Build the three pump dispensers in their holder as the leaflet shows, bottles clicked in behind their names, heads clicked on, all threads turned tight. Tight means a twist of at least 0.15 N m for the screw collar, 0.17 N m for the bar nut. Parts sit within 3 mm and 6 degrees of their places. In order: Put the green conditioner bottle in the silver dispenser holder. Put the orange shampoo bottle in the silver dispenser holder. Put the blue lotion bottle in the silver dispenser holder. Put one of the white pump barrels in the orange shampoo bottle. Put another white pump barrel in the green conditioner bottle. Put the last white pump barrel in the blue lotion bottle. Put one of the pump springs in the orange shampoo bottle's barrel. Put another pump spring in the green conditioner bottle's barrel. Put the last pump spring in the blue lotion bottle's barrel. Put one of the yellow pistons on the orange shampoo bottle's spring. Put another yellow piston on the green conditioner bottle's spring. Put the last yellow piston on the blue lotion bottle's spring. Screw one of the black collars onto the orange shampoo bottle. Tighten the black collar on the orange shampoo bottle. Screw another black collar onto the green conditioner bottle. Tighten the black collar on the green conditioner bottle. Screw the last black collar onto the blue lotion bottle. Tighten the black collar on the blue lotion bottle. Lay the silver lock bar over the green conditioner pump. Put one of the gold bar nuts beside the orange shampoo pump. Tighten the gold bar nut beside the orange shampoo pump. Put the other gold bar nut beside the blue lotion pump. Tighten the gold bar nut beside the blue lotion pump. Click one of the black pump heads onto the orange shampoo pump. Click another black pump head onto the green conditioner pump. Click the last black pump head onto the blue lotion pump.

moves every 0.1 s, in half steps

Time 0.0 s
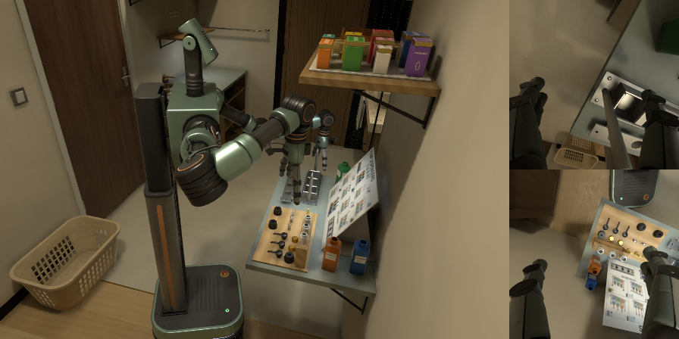C530 R532632455500600500485500599126t500425646i512574647m488574647e474598406 L589702623500600500515500401126t500575645i512426647m488426647e511656612

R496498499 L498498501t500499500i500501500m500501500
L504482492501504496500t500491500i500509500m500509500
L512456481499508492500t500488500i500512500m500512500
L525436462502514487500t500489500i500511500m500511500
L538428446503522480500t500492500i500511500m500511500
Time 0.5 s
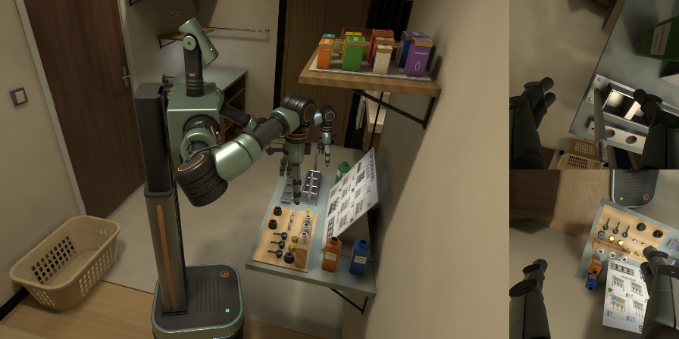C530 R532631455500600500485500599126t500425646i512574647m488574647e474598406 L593693618507600501508500400107t500563646i512439647m488439647e512655609

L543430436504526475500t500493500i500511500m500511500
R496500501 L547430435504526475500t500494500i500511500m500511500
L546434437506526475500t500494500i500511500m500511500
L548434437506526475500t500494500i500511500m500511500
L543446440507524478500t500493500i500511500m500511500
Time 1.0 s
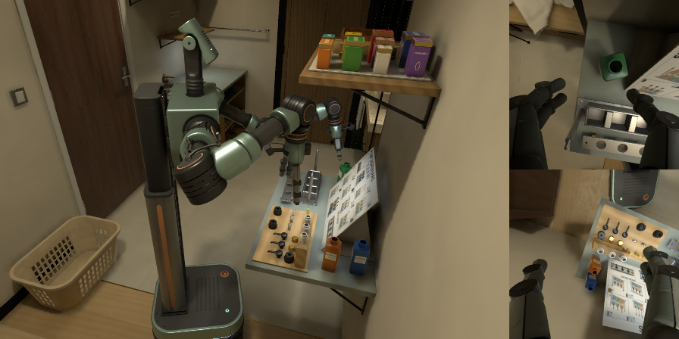C530 R532632455500600500485500599126t500425646i512574647m488574647e473597406 L606675600529596501485506401081t500553646i512455647m488455647e515650598

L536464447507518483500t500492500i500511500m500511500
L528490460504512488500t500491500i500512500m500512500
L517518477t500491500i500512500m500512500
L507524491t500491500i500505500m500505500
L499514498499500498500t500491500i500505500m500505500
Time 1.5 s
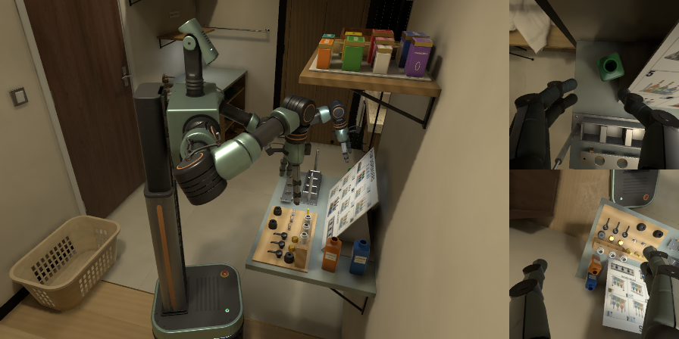C530 R532632455500600500485500599126t500425646i512574647m488574647e473597406 L612676593535594502478510403054t500540646i512469647m488469647e516647593

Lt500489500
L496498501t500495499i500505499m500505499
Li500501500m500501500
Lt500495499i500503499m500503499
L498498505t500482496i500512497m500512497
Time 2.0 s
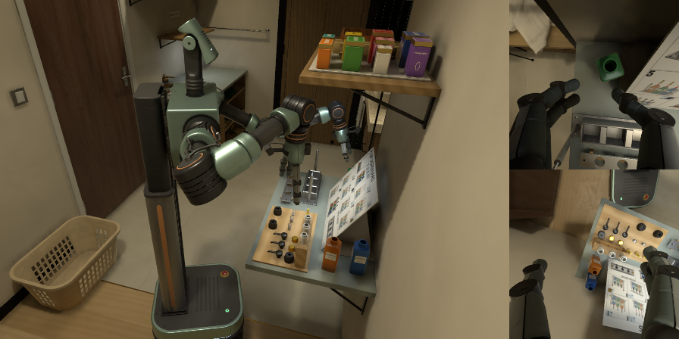C530 R532632455500600500485500599126t500425646i512574647m488574647e473597406 L612676593536593502478510403041t500531645i512474646m488474646e516647593

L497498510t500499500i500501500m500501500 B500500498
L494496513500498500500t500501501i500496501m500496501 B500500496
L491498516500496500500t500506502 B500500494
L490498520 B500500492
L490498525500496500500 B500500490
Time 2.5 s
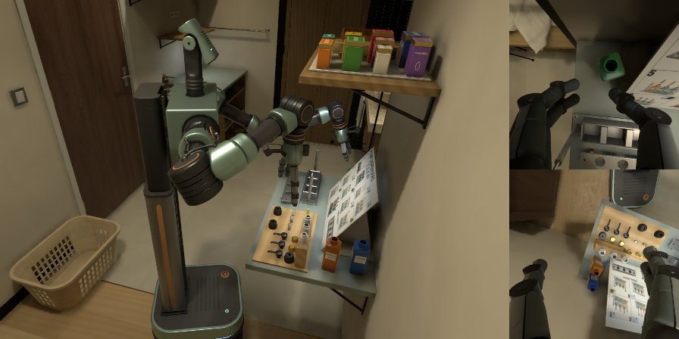C530 R530632453500600500487500599126t500425646i512574647m488574647e471597405 L612676593536593502478510403040t500529646i512472647m488472647e516649593

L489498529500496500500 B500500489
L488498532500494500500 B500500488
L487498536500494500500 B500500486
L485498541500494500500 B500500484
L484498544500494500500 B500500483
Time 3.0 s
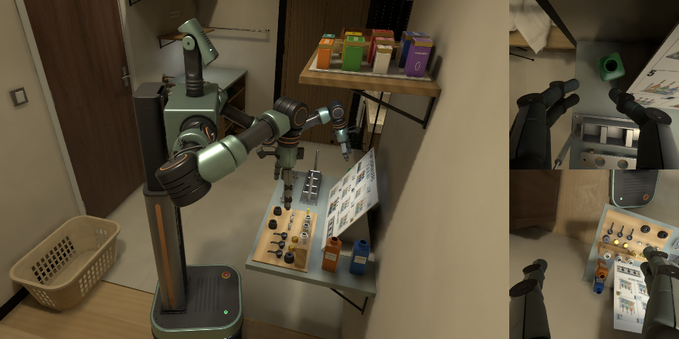C530 R526632449500600500491500600126t500425646i512574647m488574647e465597404 L612676593536593502478510403040t500529646i512472647m488472647e517652593

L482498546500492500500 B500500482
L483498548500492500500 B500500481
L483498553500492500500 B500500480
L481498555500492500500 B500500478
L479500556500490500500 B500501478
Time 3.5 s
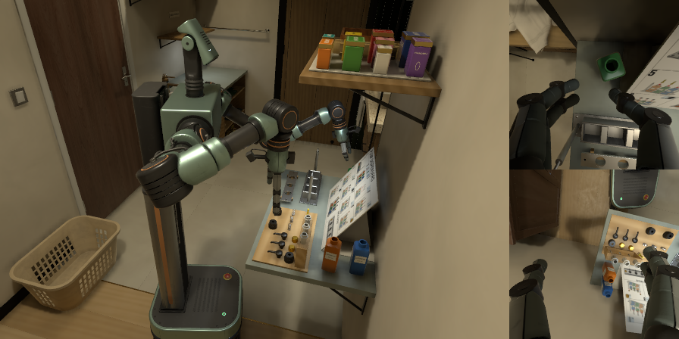C530 R518632442500600500499500600126t500425646i512574647m488574647e455597402 L612676593536593502478510403040t500529646i512472647m488472647e519656594

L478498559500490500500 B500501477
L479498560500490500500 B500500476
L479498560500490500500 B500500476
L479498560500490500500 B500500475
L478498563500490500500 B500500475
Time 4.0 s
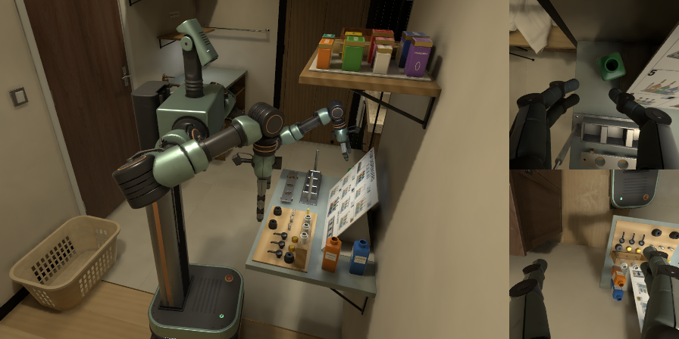C530 R509632435500600500508500600126t500425646i512574647m488574647e443597401 L612676593536593502478510403040t500529646i512472647m488472647e522661597

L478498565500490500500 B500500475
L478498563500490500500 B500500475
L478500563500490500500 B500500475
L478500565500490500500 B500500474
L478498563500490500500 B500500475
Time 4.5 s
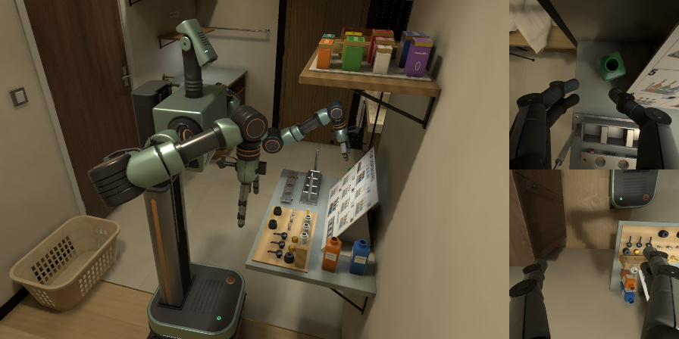C530 R499632429500600500518500598126t500425646i512574647m488574647e430597401 L612676593536593502478511403040t500529646i512472647m488472647e524664601

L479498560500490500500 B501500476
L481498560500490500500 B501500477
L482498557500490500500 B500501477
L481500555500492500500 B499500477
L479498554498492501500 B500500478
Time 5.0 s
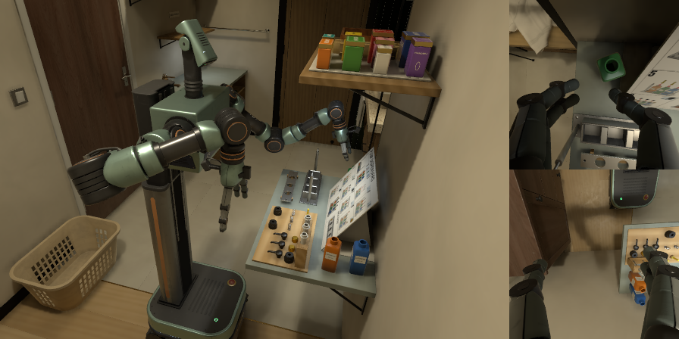C530 R490632424500600500526500597126t500425646i512574647m488574647e418597402 L612676593536593502478510403040t500529646i512472647m488472647e526666606

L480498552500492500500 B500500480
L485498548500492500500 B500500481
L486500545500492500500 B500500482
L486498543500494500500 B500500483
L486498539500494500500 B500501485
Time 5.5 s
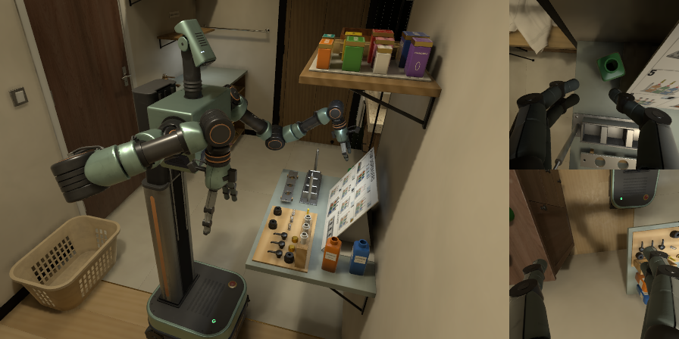C530 R482632420500600500532500595126t500425646i512574647m488574647e409597403 L612676593536593502478510403040t500529646i512472647m488472647e527666612

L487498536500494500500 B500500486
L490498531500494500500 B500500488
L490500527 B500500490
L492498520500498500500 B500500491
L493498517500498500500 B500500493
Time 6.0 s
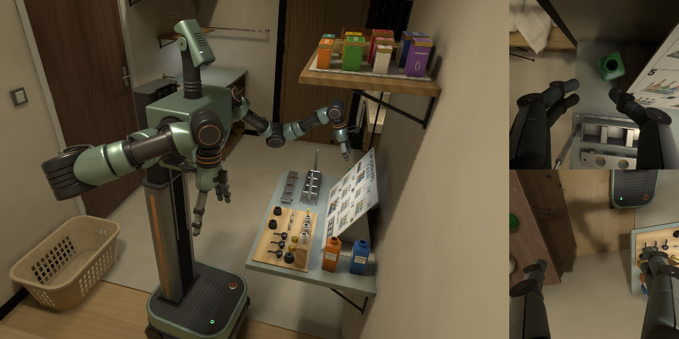C530 R477632419500600500536500593126t500425646i512574647m488574647e403597405 L612676593536593502478511403040t500529646i512472647m488472647e528665616

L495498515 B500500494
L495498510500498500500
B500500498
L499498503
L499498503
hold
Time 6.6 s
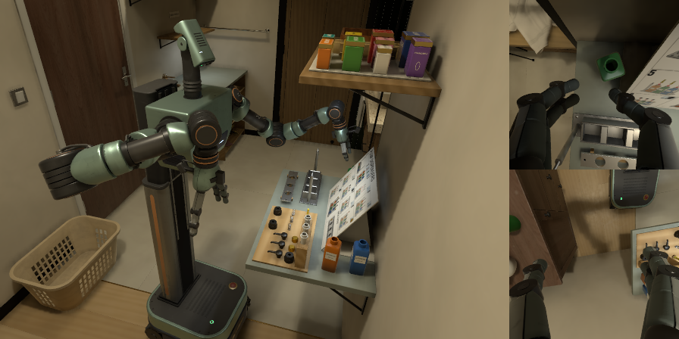C530 R476632418500600500537500593126t500425646i512574647m488574647e401597405 L612676593536593502478511403040t500529646i512472647m488472647e529664617

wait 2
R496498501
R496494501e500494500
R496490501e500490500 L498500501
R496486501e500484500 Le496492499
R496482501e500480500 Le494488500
